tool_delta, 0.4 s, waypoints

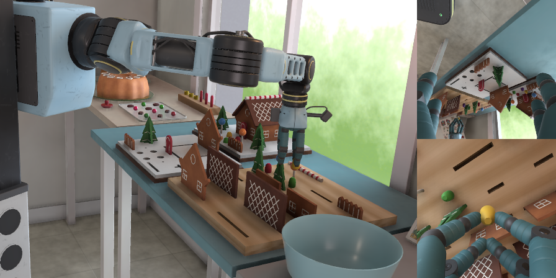R 221 408 1230, 1 100 0, -4 0 -100, 12, tips 19 -12 131, 19 16 131, -19 6 131, -19 -5 131. L -387 296 1638, 51 85 -14, 30 -2 95, 112, tips 19 66 131, 19 -66 131, -19 -66 131, -19 66 131. Base. Camera 1352, 2 29 96, 100 -6 0

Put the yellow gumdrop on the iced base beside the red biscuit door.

R367403490500499500488t500507497i500488495m500486493r500514493 L500500500 B500500500
